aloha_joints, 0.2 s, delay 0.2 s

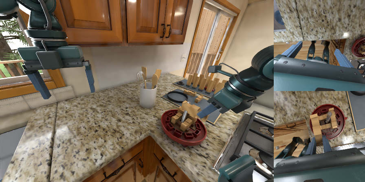R joints 123 100 -81 139 109 -101 27, 281 -341 203, 36 11 -93, 27 -96 -1, 21. L joints 136 24 -105 89 -49 97 -118, 408 85 301, 0 0 -100, 0 -100 0, 110. Torso joints 392. Base. Camera 116 -29 432, 83 -28 -48, -31 -95 0
[2.377, 0.425, -1.824, 1.552, -0.849, 1.697, -2.061, 1.00, 2.149, 1.742, -1.422, 2.427, 1.905, -1.758, 0.476, 0.19, 0.392, 0.000, 0.000, 0.000]

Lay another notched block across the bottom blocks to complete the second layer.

[2.377, 0.426, -1.824, 1.555, -0.850, 1.696, -2.060, 1.00, 1.967, 1.758, -1.596, 2.413, 1.656, -1.505, 0.386, 0.10, 0.392, 0.000, 0.000, 0.000]
